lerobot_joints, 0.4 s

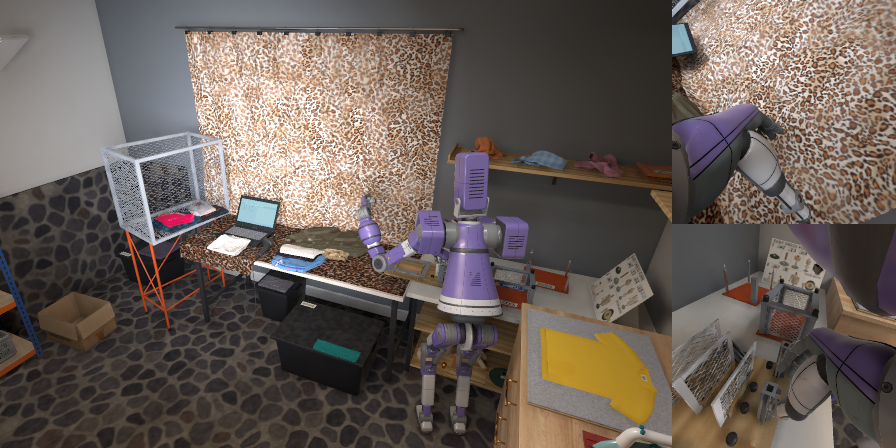R joints 106 -9 -108 95 -91 115 49, 342 27 157, 33 -14 -93, -39 -92 0, 40, tips 15 19 124, 24 74 125, 6 74 125, -10 40 66. L joints 46 33 34 105 68 -60 61, 560 412 458, 67 -74 -2, -74 -67 0, 96, tips 15 12 123, 21 -106 124, 4 -106 125, -13 -107 122. Torso joints 433. Base. Camera -1641 557 1340, 90 4 -43, 4 -100 1
{"right_j1.pos": 105.8, "right_j2.pos": -9.1, "right_j3.pos": -108.4, "right_j4.pos": 95.3, "right_j5.pos": -90.7, "right_j6.pos": 114.8, "right_j7.pos": 48.7, "right_grip.pos": 41, "right_thumb_x.pos": 15.1, "right_thumb_y.pos": 19.4, "right_thumb_z.pos": 124.1, "right_index_x.pos": 23.9, "right_index_y.pos": 74.3, "right_index_z.pos": 125.2, "right_middle_x.pos": 6.4, "right_middle_y.pos": 74.0, "right_middle_z.pos": 125.0, "right_ring_x.pos": -10.1, "right_ring_y.pos": 40.5, "right_ring_z.pos": 65.7, "left_j1.pos": 45.5, "left_j2.pos": 33.2, "left_j3.pos": 34.3, "left_j4.pos": 104.8, "left_j5.pos": 68.2, "left_j6.pos": -60.3, "left_j7.pos": 60.6, "left_grip.pos": 100, "left_thumb_x.pos": 15.0, "left_thumb_y.pos": 12.0, "left_thumb_z.pos": 123.1, "left_index_x.pos": 21.1, "left_index_y.pos": -105.7, "left_index_z.pos": 124.2, "left_middle_x.pos": 4.0, "left_middle_y.pos": -106.2, "left_middle_z.pos": 125.3, "left_ring_x.pos": -12.5, "left_ring_y.pos": -106.9, "left_ring_z.pos": 121.5, "t1.pos": 433.4, "forward.pos": 0.0, "left.pos": 0.0, "turn_left.pos": 0.0}

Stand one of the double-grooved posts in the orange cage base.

{"right_j1.pos": 100.0, "right_j2.pos": -7.7, "right_j3.pos": -108.7, "right_j4.pos": 90.6, "right_j5.pos": -98.0, "right_j6.pos": 115.2, "right_j7.pos": 44.6, "right_grip.pos": 41, "right_thumb_x.pos": 15.1, "right_thumb_y.pos": 20.2, "right_thumb_z.pos": 124.1, "right_index_x.pos": 23.9, "right_index_y.pos": 73.5, "right_index_z.pos": 125.2, "right_middle_x.pos": 6.8, "right_middle_y.pos": 73.5, "right_middle_z.pos": 124.8, "right_ring_x.pos": -10.1, "right_ring_y.pos": 40.6, "right_ring_z.pos": 64.9, "left_j1.pos": 45.4, "left_j2.pos": 33.1, "left_j3.pos": 34.2, "left_j4.pos": 104.8, "left_j5.pos": 68.2, "left_j6.pos": -60.3, "left_j7.pos": 60.5, "left_grip.pos": 100, "left_thumb_x.pos": 15.0, "left_thumb_y.pos": 11.9, "left_thumb_z.pos": 123.1, "left_index_x.pos": 21.1, "left_index_y.pos": -105.6, "left_index_z.pos": 124.2, "left_middle_x.pos": 4.0, "left_middle_y.pos": -106.2, "left_middle_z.pos": 125.3, "left_ring_x.pos": -12.6, "left_ring_y.pos": -106.9, "left_ring_z.pos": 121.5, "t1.pos": 433.8, "forward.pos": 0.0, "left.pos": 0.0, "turn_left.pos": 0.0}
